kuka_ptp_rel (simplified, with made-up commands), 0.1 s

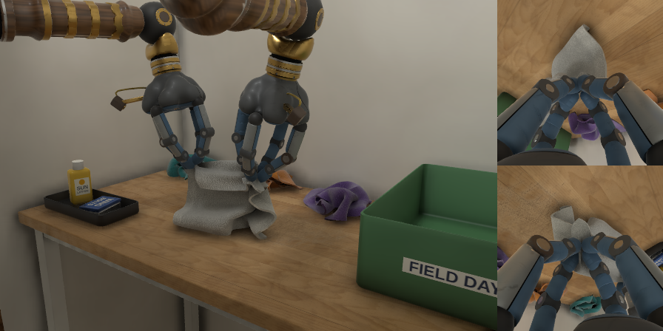R joints 10 -8 -16 99 13 -89 -84, 470 -106 139, 0 26 -97, -1 97 26, 4, tips 0 -12 179, 15 2 179, 5 12 178, -15 0 179. L joints -38 -7 20 97 17 -86 -72, 469 57 138, -1 -26 -96, 0 96 -26, 4, tips 0 7 178, 5 -5 178, -1 -17 172, -18 -4 178. Torso joints 721. Base. Camera -181 -481 339, 83 50 -25, 52 -86 0

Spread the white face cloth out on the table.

R: PTP_REL {A1 -0.04, A2 1.16, A3 -0.06, A4 -1.87, A5 0.32, A6 0.77, A7 -0.05}
R: GRIP(0.0)
L: PTP_REL {A1 0.33, A2 1.18, A3 0.39, A4 -1.97, A5 -0.30, A6 0.63, A7 -0.96}
L: GRIP(0.0)
